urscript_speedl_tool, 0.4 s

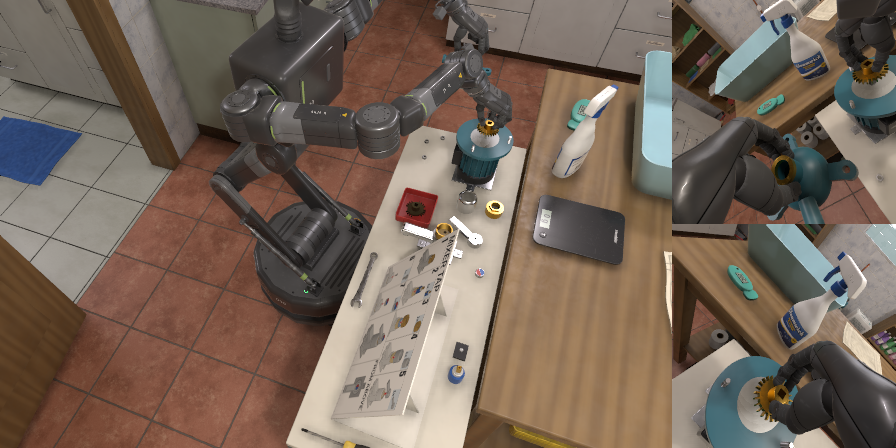R 380 971 999, 0 100 0, 99 0 -12, 16, tips 15 31 124, 24 62 125, 6 62 125, -10 43 56, -22 42 51. L 346 921 1226, 0 100 0, -94 0 35, 26, tips 16 -24 124, 24 -65 125, 6 -66 125, -10 -43 56, -22 -42 51. Base. Camera 1976, -3 82 57, 100 4 0

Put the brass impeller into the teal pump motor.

speedl(in_tool([0.000, -0.002, 0.013, 0.00, 0.00, 0.00]), a=5) # right
rq_move(252) # right
set_thumb([0.000, 0.000, 0.000]) # right
set_index([0.000, 0.000, 0.000]) # right
set_middle([0.000, 0.000, 0.000]) # right
set_ring([0.000, 0.000, 0.000]) # right
set_little([0.000, 0.000, 0.000]) # right
speedl(in_tool([0.000, 0.000, 0.000, 0.00, 0.00, 0.00]), a=5) # left
rq_move(224) # left
set_thumb([0.000, 0.000, 0.000]) # left
set_index([0.000, 0.000, 0.000]) # left
set_middle([0.000, 0.000, 0.000]) # left
set_ring([0.000, 0.000, 0.000]) # left
set_little([0.000, 0.000, 0.000]) # left
set_base([0.000, 0.000, 0.000])
